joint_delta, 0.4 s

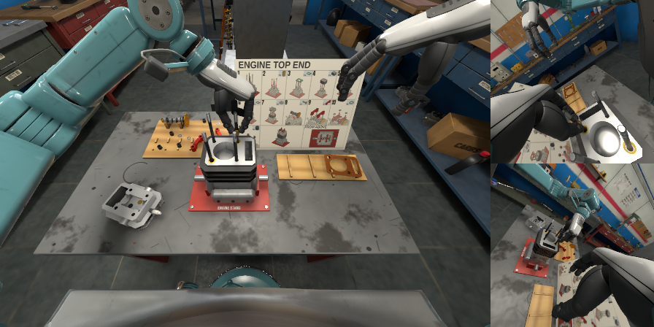R joints 131 68 -88 117 117 -73 -6, 432 -215 328, 0 0 -100, 50 87 1, 72, tips 15 3 125, 21 90 126, 4 90 126. L joints 91 26 -60 98 100 -82 -12, 463 20 235, -16 0 -99, -9 100 1, 1, tips 16 -35 125, 16 -58 126, 6 -45 63. Torso joints 213. Base. Head 0 55. Camera 181 0 495, 57 0 -82, 0 -100 0

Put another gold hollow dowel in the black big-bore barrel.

R500500500500500500500499t500500500i500500500m500500500 L477511476510485531484499t501492498i501508497m500500501 E499500
